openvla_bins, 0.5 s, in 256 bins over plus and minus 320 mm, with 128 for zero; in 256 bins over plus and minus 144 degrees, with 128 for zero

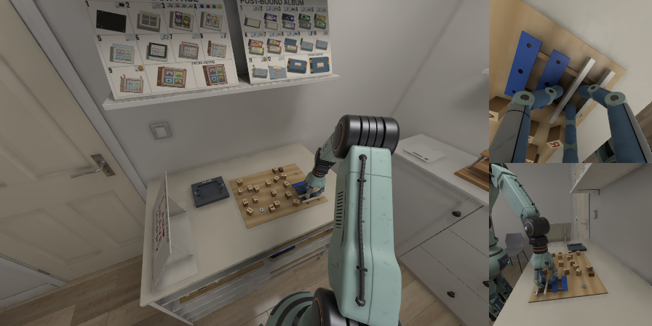R 350 162 871, 0 75 66, 33 62 -71, 28, tips 0 -22 147, 19 11 147, -19 11 147. Base. Camera 722, 0 -76 -65

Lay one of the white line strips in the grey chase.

128 128 128 128 128 128 29 128 131 128 126 127 128 130 127 128 128 128 128
